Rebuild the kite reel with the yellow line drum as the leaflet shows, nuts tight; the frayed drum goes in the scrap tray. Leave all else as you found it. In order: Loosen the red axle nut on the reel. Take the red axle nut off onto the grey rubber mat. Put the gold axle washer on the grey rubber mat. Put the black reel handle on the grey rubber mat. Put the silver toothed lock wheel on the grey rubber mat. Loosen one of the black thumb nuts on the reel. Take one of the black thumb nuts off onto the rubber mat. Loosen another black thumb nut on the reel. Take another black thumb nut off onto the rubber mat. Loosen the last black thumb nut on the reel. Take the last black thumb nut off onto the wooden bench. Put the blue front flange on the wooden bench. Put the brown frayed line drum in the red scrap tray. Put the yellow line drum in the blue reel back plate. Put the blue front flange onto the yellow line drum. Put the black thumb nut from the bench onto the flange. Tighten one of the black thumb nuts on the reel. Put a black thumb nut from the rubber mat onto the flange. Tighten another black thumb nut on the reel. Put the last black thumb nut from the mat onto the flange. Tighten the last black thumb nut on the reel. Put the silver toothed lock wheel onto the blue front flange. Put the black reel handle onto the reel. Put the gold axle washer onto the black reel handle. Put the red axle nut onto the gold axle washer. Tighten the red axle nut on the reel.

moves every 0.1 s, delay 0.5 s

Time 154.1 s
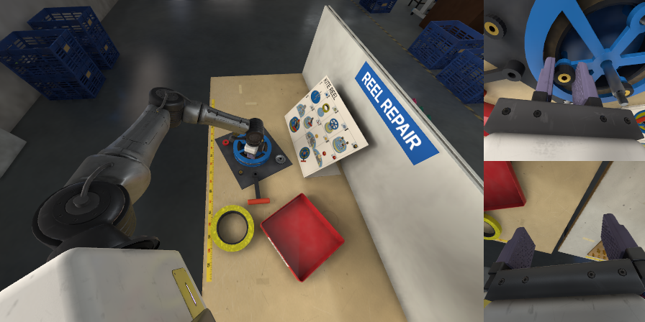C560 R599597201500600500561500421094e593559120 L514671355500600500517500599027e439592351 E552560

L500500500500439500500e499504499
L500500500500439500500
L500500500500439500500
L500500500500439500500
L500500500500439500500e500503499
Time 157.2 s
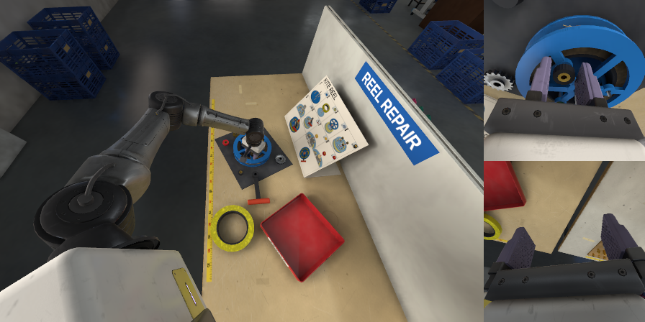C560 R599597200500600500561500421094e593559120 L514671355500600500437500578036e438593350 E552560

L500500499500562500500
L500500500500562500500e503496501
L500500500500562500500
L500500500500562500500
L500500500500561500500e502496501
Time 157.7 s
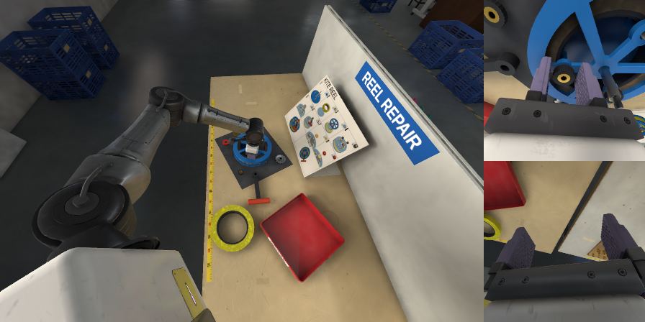C560 R599597201500600500561500421094e593559120 L514671356500600500542500591036e439591351 E552560

L500500500500561500500
L500500500500562500500
L500500500500562500500e502495501
L500500500500558500500
L500500500500537500500
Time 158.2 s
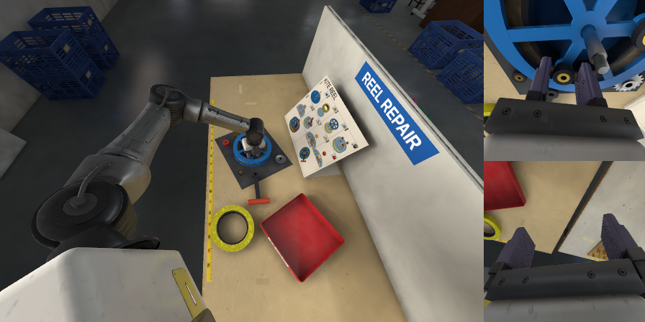C560 R599597201500600500561500421094e593559120 L514671355500600500599500513036e440590351 E552560

L500500500500514500500
hold
hold
L500500500500500500464
hold
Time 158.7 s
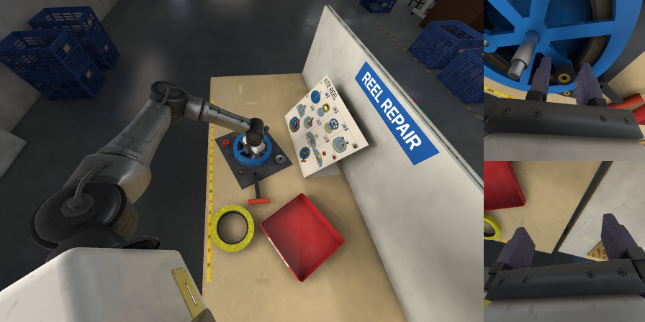C560 R599597201500600500561500421094e593559120 L514671355500600500551500414036e441588352 E552560

hold
hold
hold
L500500500
L500500500500496500500
L500500500500475500500
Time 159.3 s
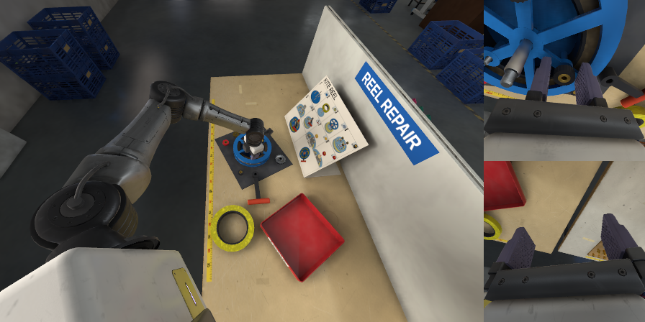C560 R599597201500600500561500421094e593559120 L514671355500600500546500411035e441588352 E552560

L500500500500453500500e499501500
L500500500500442500500
L500500500500440500500
L500500500500439500500
L500500500500439500500e498503499
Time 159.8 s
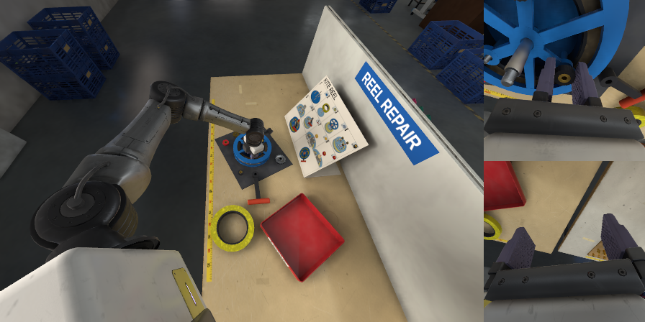C560 R599597201500600500561500421094e593559120 L514671355500600500551500414026e441588352 E552560

L500500500500439500500
L500500500500439500500
L500500500500439500500e500501500
L500500500500439500500
L501500500500439500500
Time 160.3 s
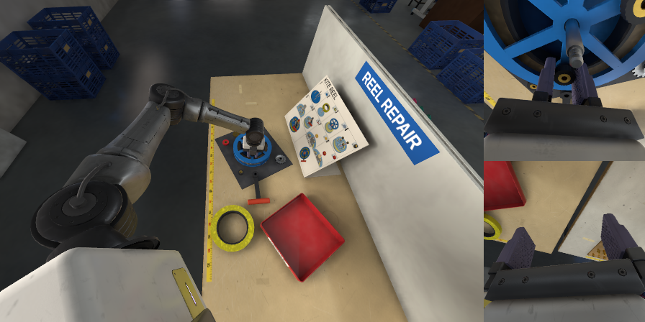C560 R599597201500600500561500421094e593559120 L514671355500600500600500501026e440589351 E552560

L501500500500439500500
L501500500500439500500
L501500500500439500500
L501500501500439500500e499503499
L501500501500439500500
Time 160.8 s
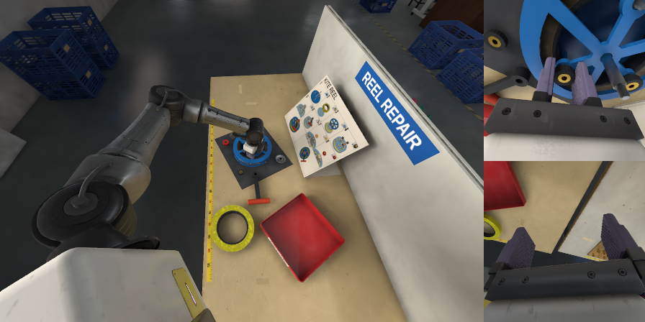C560 R599597201500600500561500421094e593559120 L513671355500600500534500594026e439591351 E552560

L500500501500439500500
L500500501500439500500
L500500501500439500500e500503499
L500500501500440500500
L500500501500439501500
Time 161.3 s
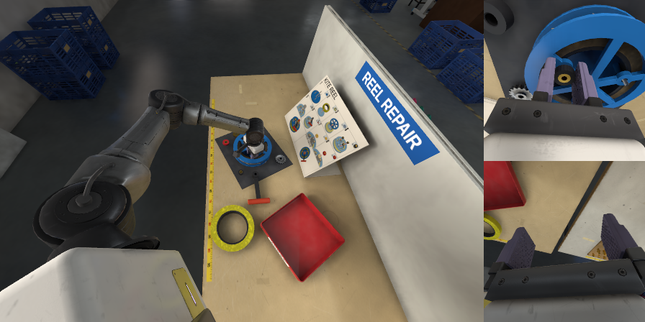C560 R599597200500600500561500421094e593559120 L514671355500600500432500573026e438594350 E552560

L500500501500439501500
L500500501500439500500e499504499
L500500501500443500500
L500500501500463500500
hold
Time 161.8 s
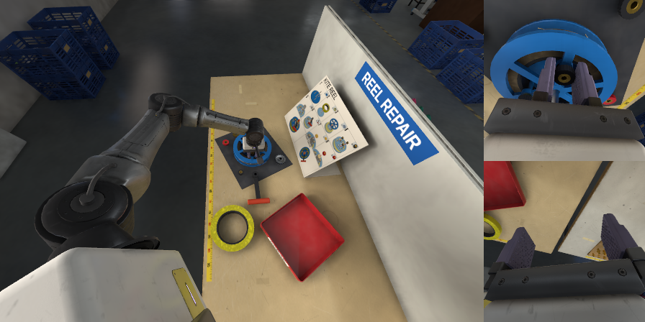C560 R599597201500600500561500421094e593559120 L514671355500600500404500473026e437596349 E552560

hold
hold
L500500501500500501510
hold
hold
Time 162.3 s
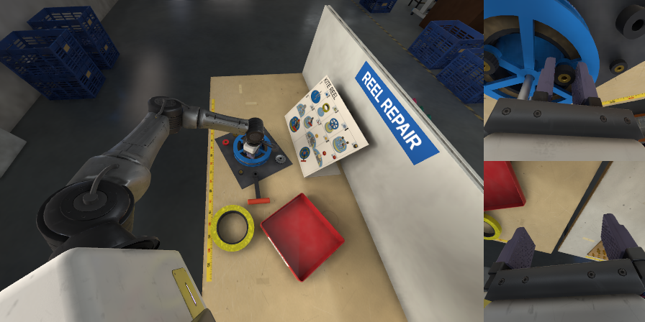C560 R599597200500600500561500421094e593559120 L514671355500600500449500414026e436598349 E552560

L500500500
L500500499500513500500
L500500499500537500500
L500500500500554500500e501493502
L500500500500560500500
L500499500500561500500
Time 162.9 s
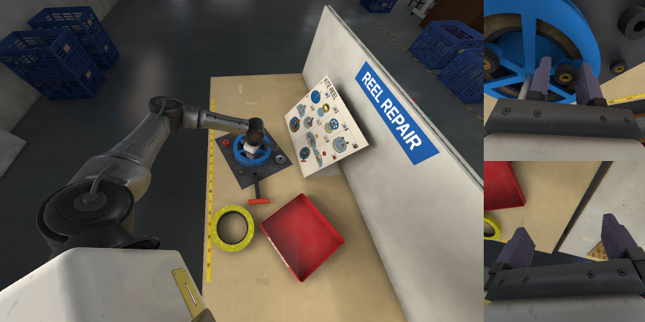C560 R599597201500600500561500421094e593559120 L514671356500600500450500414036e437598349 E552560

L500500500499561500500
L500500500499561500500e502494502
L500500500500561500500
L500500500501561500500
L500500500500560500500
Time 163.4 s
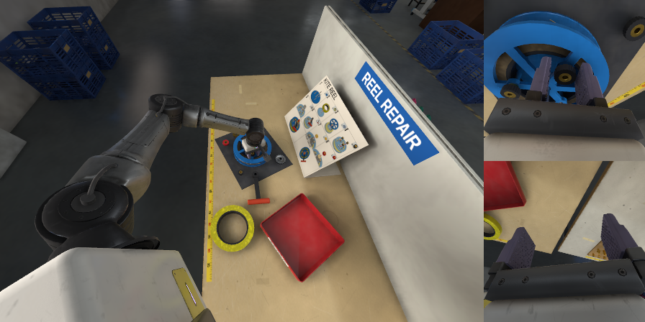C560 R599597201500600500561500421094e593559120 L514671356500600501401500484036e437596349 E552560

L500500500500560500500e503494502
L500500500500561500500
L500500500500561500500
L500500500500561501500
L500500500500561500500e503493502
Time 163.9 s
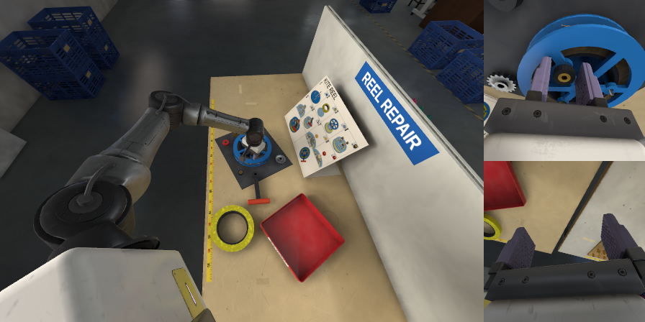C560 R599597200500600500561500421094e593559120 L514671355500600500441500580036e438594350 E552560

L500500500500561500500
L500500500500561500500
L500500500500561500500
L500500500500560500500
L500500500500561500500e502495501
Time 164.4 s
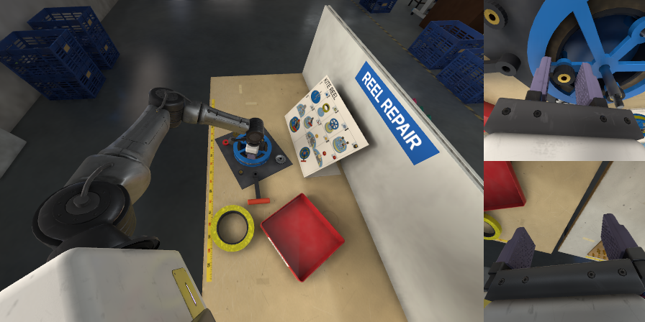C560 R599597201500600500561500421094e593559120 L514671355500600500535500594036e439592351 E552560

L500500500500561500500
L500499500500561500500
L500500500500560500500e501496501
L500500500500560500500
L500500500500548500500
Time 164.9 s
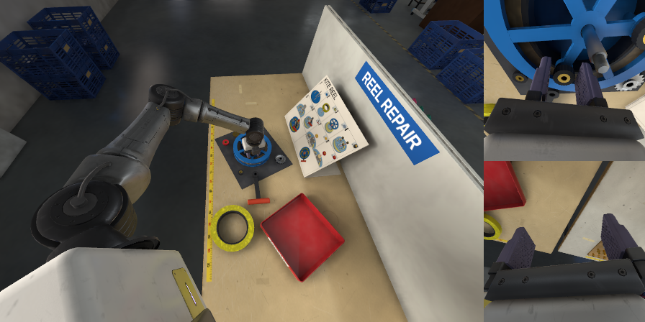C560 R599597201500600500561500421094e593559120 L514671356500600500599500512036e440590351 E552560

L500500500500525500500
hold
hold
L500500500500499500464
hold
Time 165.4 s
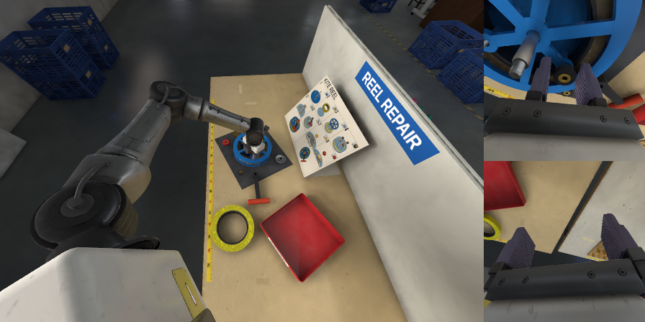C560 R599597201500600500561500421094e593559120 L514670356500600500552500415036e441587352 E552560

L500500500500500500500
hold
hold
hold
hold
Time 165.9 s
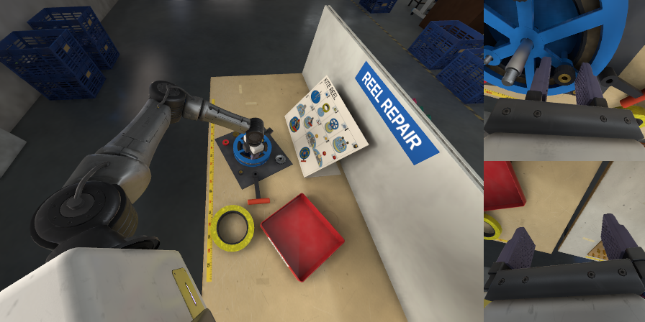C560 R599597201500600500561500421094e593559120 L514671356500600500547500412036e441587352 E552560

hold
L500500500500496500500
L500500500500476500500e501500500
L500500500500453500500
L500500500500442500500
L500500500500440500500e499501500
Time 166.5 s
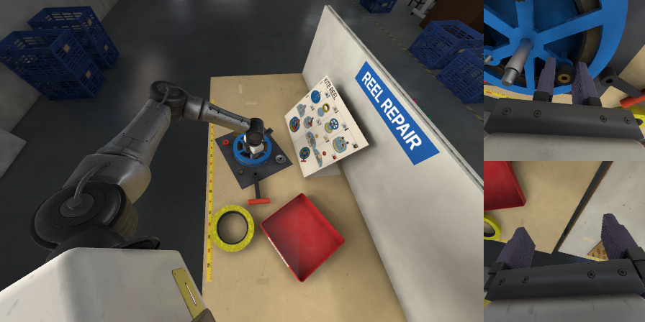C560 R599597201500600500561500421094e593559120 L514671355500600500547500412025e441587352 E552560

L500500500500439500500
L500500500500439500500
L500500500500439500500
L500500500500439500500
L500500500501439500500e498502499
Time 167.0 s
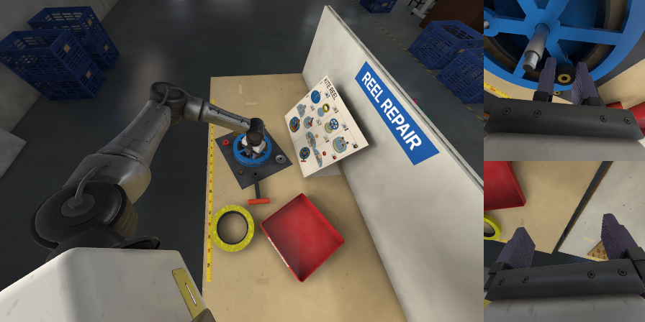C560 R599597201500600500561500421094e593559120 L514671355500600500586500449025e441588352 E552560

L500500500501439500500
L501500500501439500500
L501500500500439499500
L501500500500439500500e498503499
L501500500501439500500
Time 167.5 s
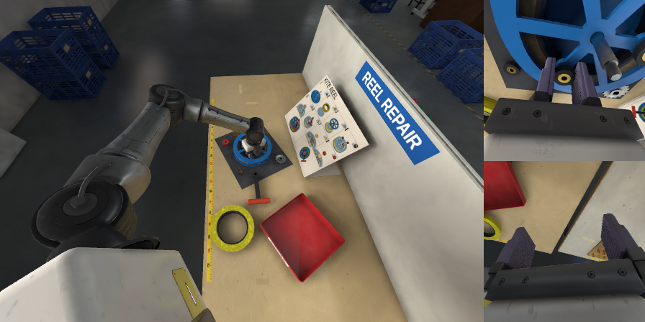C560 R599597201500600500561500421094e593559120 L514670355500600500578501563025e439590351 E552560

L501500500501439500500
L500500500501439500500e498503499
L500500501500439500500
L500500501500439500500
L500500501500439500500
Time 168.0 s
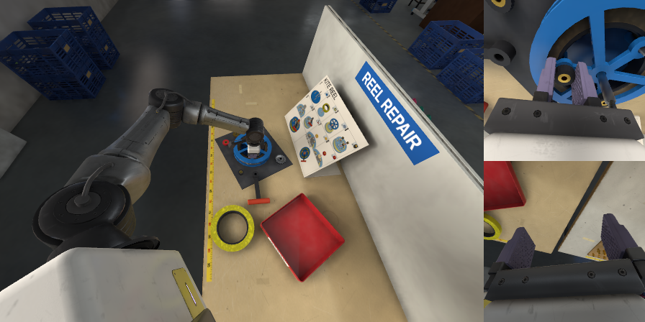C560 R599597201500600500561500421094e593559120 L514671355500600500480500598025e439593350 E552560

L500500501500439500500e499504499
L500500501500439500500
L500500501500439500500
L500500501500439501500
L500500501500443500500e500503499
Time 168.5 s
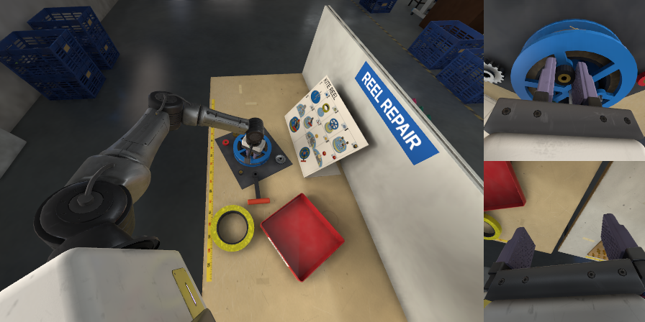C560 R599597200500600500561500421094e593559120 L514671355500600500407500537025e438595350 E552560

L500500501500463500500
hold
hold
hold
L500500500500500500511
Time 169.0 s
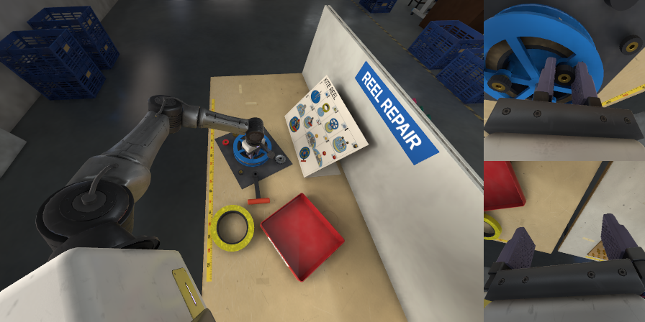C560 R599597201500600500561500421094e593559120 L514670355500600500425500434025e437598349 E552560

hold
hold
hold
L500500500
hold
L500500500500513500500
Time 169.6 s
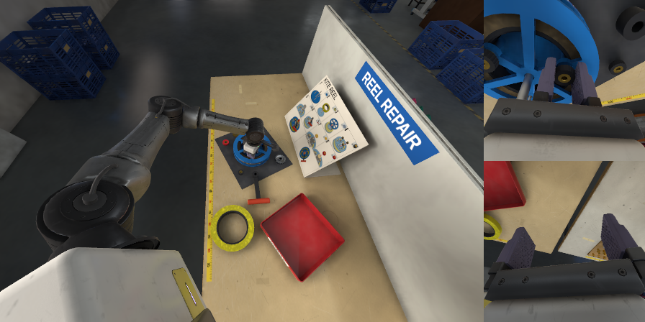C560 R599597201500600500561500421094e593559120 L514671355500600500450500413026e437598349 E552560

L500500500500537500500
L500500500500554500500
L500500500500560500500e502494502
L500500500500561500500
L500499500500561500500
L500500500500561500500
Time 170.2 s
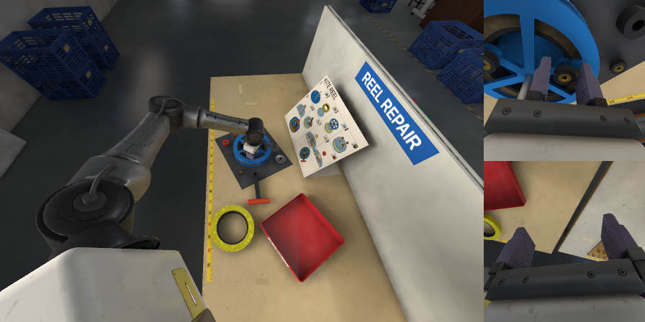C560 R599597201500600500561500421094e593559120 L514671355500600500439500421036e437597349 E552560

L500500500500561500500e502494502
L500500500500561501500
L500499500500561500500
L500500500500561500500e503494502
L500500500500561500500
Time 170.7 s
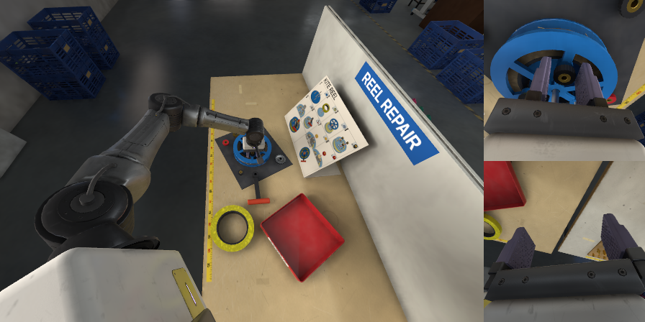C560 R599597201500600500561500421094e593559120 L514670355500600500401500517036e437595350 E552560

L501500500500561500500
L500500500500561500500
L500500500500561500500
L500500500500561500500e504493502
L500500500500561500500
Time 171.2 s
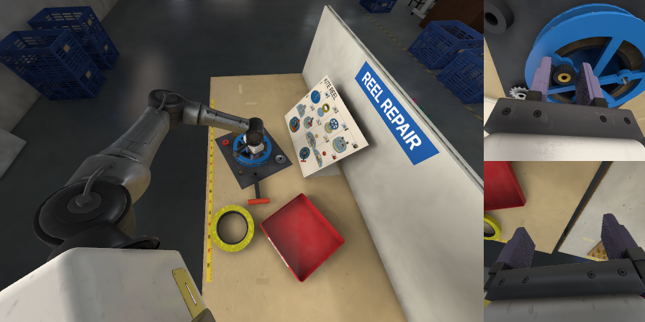C560 R599597201500600500561500421094e593559120 L513670355500600500460500592036e438593350 E552560

L500500500500561500500
L499500500500561500500
L500500500500561500500
L500500500500561500500e502495501
L500500500500561500500
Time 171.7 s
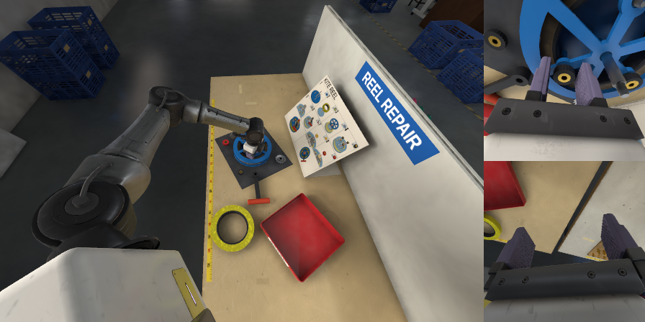C560 R599597201500600500561500421094e593559120 L514670355500600500572500570036e440590351 E552560

L500500500500561500500
L500500500500561500500e503495501
L500500500500547500500
L501499501500524500500
L500500500500507500500
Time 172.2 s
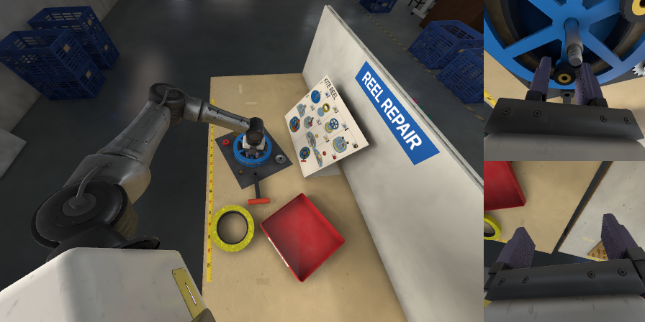C560 R599597201500600500561500421094e593559120 L514670355500600500598500478036e440588352 E552560

hold
hold
L499500500500499500464
hold
hold
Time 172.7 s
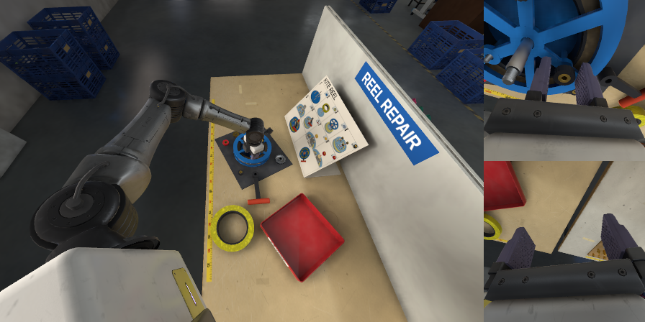C560 R599597201500600500561500421094e593559120 L514670356500600500546500411036e441587352 E552560

hold
hold
hold
hold
hold
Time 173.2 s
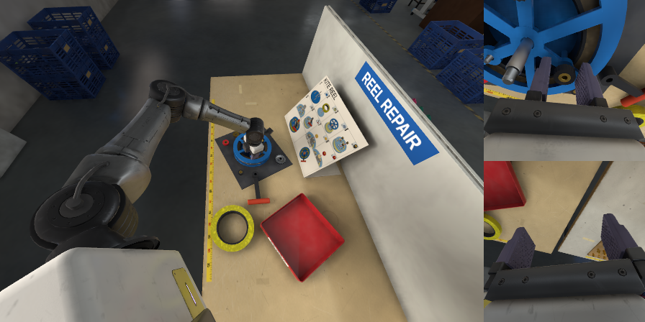C560 R599597201500600500561500421094e593559120 L513670355500600500546500411036e441587352 E552560

L500500500500487500500
L500500500500464500500
L500500500500446500500
L500500500500440500500e499502500
L500500500500439500500
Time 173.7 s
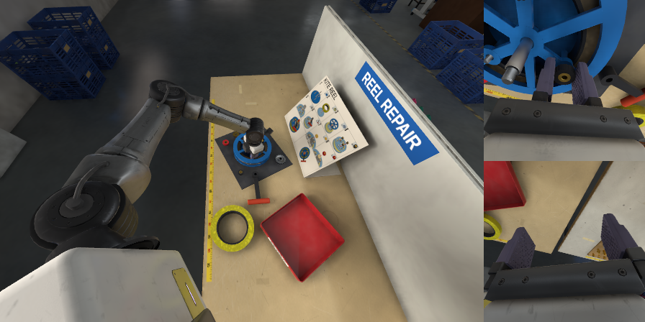C560 R599597201500600500561500421094e593559120 L514670355500600500546500411026e441587352 E552560

L500500500500439500500
L500500500500439500500
L500500500500439500500e499503499
L500500500500440500500
L500500500500440500500
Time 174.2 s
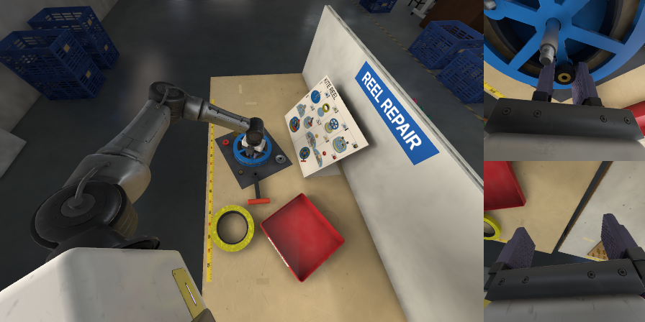C560 R599597201500600500561500421094e593559120 L514670355500600500598500479026e440588352 E552560

L500500500500439500500
L500500500500439500500e499504499
L500500500500439500500
L500500500500439500500
L500500500500439500500e499503499
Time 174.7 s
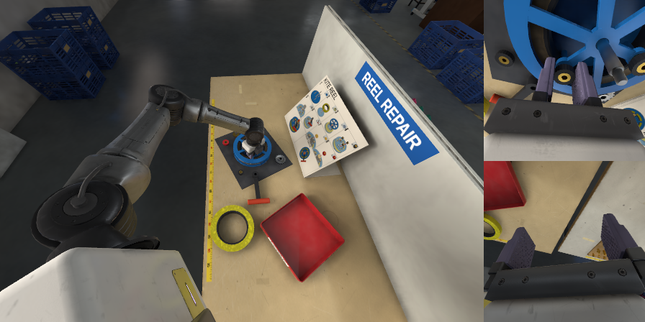C560 R599597201500600500561500421094e593559120 L514670355500600500572500570026e439590351 E552560

L500500500500439500500
L500500500500439500500
L500500500500439500500e499504499
L500500500500439500500
L500500500500439500500
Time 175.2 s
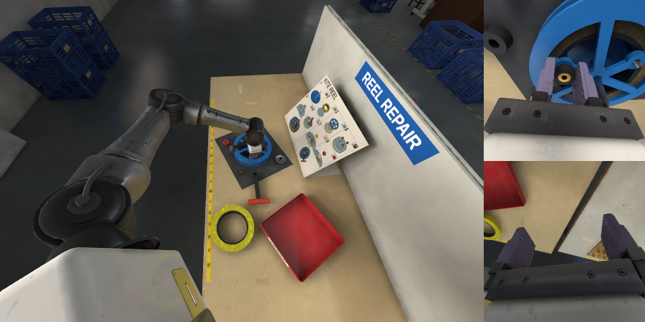C560 R599597201500600500561500421094e593559120 L514670355500600500460500592026e438593350 E552560

L500500500500439500500e499504499
L500500500500439500500
L500500500500439500500
L500500500500439500500
L500500500500452500500e500503499
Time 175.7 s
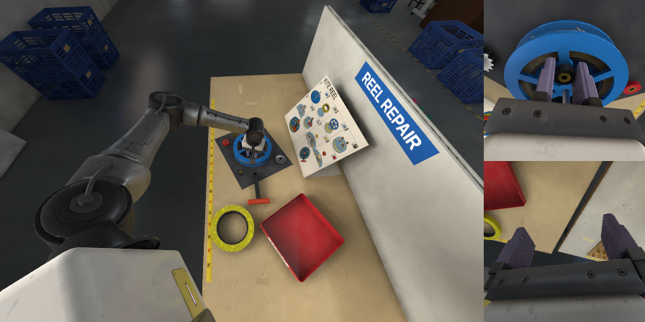C560 R599597200500600500561500421094e593559120 L514670355500600500400500506026e437595350 E552560

L500500500500476500500
hold
L500500500500499500500
hold
hold
